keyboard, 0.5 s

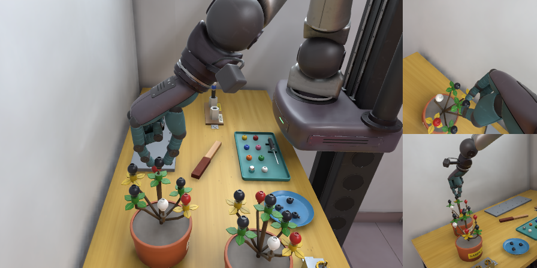R -59 303 391, 1 100 0, -99 1 -17, 5, tips 16 32 124, 16 59 126, 7 45 63, -10 43 56, -22 42 51. Camera 522, 2 54 84, 100 -3 0

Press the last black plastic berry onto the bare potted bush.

> a2 f8 s1 l2 x5
